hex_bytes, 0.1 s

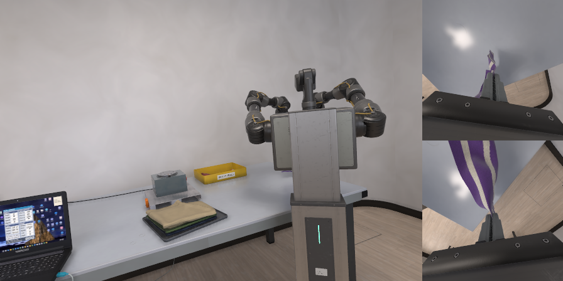R 721 273 1675, 0 100 -1, 33 0 94, 2. L 495 274 1753, 0 100 0, 32 1 95, 3. Base. Camera 545, -1 12 99, 99 11 0

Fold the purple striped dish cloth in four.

8057FD7FC800800800FC5800800800800800800F2387A8038B3
